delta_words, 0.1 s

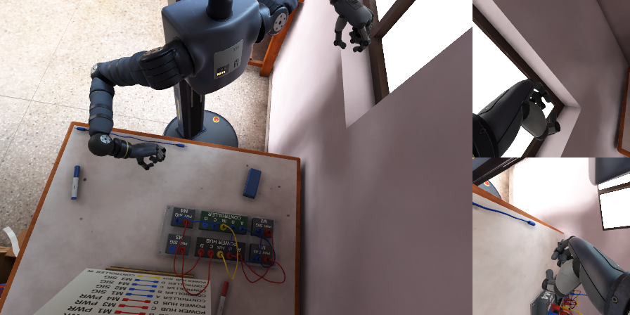R -157 945 319, 42 81 -40, 76 -8 64, 12, tips 17 28 107, 17 66 108, 6 43 74, -10 40 66, -21 39 59. L 411 507 544, 31 87 -39, -54 50 67, 12, tips 17 -28 106, 17 -66 108, 6 -43 74, -10 -40 66, -21 -39 60. Base. Camera 1044, 15 92 36, 99 -16 0

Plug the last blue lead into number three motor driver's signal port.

R right 30 down 9 away 48 tipnear 4 ccw 12 tipright 3 open 1t500500500i500500500m500500500r500500500l499500499 L right 0 tipaway 0 open 1t500500500i500500500m500500500r500500500l500500501 B500500500
